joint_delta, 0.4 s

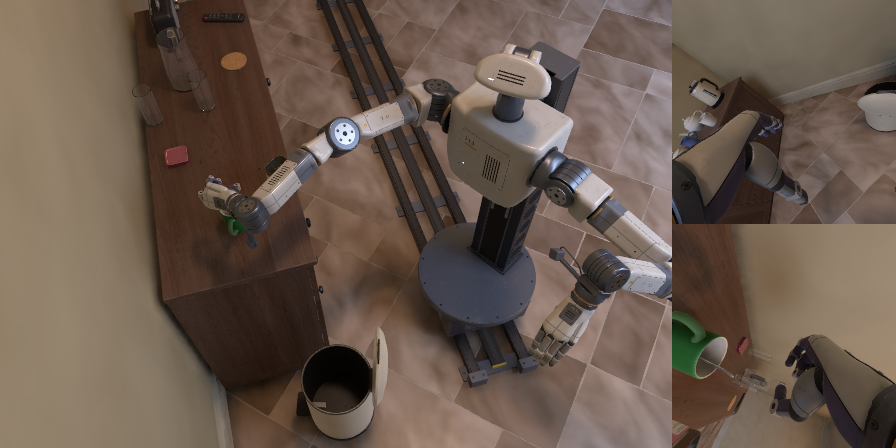R joints 103 13 -129 26 -124 96 -159, 688 -463 1042, -59 -71 -39, 76 -65 2, 18, tips 17 24 106, 17 70 108, 7 43 74, -10 41 66, -21 39 60. L joints -1 78 36 122 81 -93 25, 422 429 1011, 0 0 -100, -100 0 0, 96, tips 15 12 123, 21 -106 124, 4 -106 125, -13 -107 122, -28 -104 102. Torso joints 576. Base. Camera 1092 549 2323, -34 -44 -83, -72 69 -7

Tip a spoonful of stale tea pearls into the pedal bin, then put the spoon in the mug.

done
